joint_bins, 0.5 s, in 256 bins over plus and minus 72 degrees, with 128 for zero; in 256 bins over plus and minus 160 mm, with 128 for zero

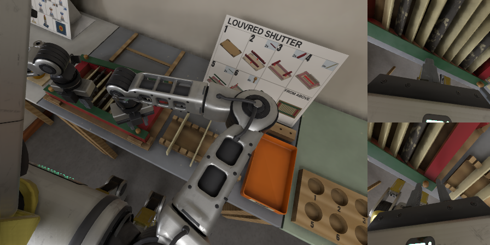R joints 98 20 -96 115 -85 83 53, 333 -16 956, 1 0 -100, 67 -75 0, 36. L joints 70 53 -68 128 84 -102 81, 340 187 948, 0 0 -100, 16 -99 0, 0. Torso joints 403. Base. Camera 127 -220 1486, 45 11 -89, 34 -94 6

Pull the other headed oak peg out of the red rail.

128 127 128 132 127 128 137 84 128 128 128 128 128 128 128 0 128 128 128 128
